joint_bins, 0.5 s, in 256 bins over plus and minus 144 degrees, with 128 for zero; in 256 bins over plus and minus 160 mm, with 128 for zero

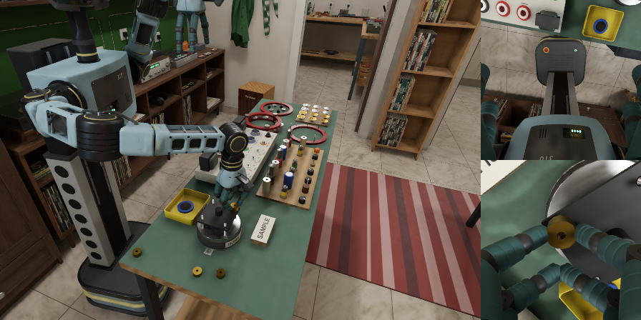R joints 97 32 -109 72 -80 78 -10, 570 -196 104, 0 0 -100, -66 -75 0, 18, tips 18 -16 130, 19 17 130, -19 5 126, -19 -6 126. L joints 154 -6 -128 47 -18 111 -46, 412 0 510, 0 0 -100, 0 -100 0, 112, tips 19 66 131, 19 -66 131, -19 -66 131, -19 66 131. Torso joints 675. Base. Camera 702 -811 680, -14 82 -56, 98 19 3

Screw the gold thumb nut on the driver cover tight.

129 123 125 120 132 127 181 6 128 128 128 128 128 128 128 128 128 128 128 128 128 128 128 128 128 128 128 255 128 128 128 128 128 128 128 128 128 128 128 128 128 128 128 128
